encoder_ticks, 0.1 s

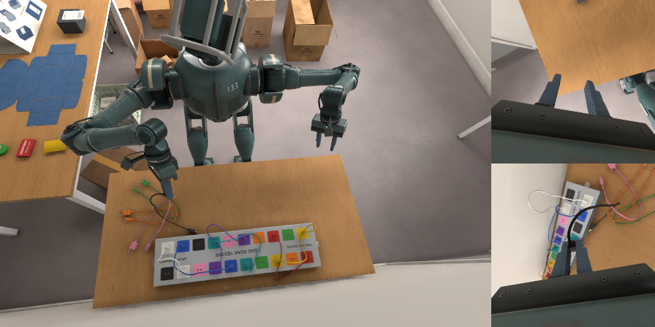R joints 95 44 -64 118 -105 103 126, 471 -169 317, 56 1 -83, -71 -52 -48, 11. L joints 135 98 -103 136 -90 105 0, 315 398 256, 34 12 -93, -52 -80 -30, 42. Torso joints 307. Base. Camera 711 19 1045, -40 8 -91, 10 99 4
3132,2552,1321,3389,849,3224,3482,11,3582,3166,882,3590,1028,3243,2053,42,307,0,0,2048

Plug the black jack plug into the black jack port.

3255,2540,1247,3391,852,3240,3450,0,3581,3167,881,3590,1027,3242,2053,42,308,0,0,2048
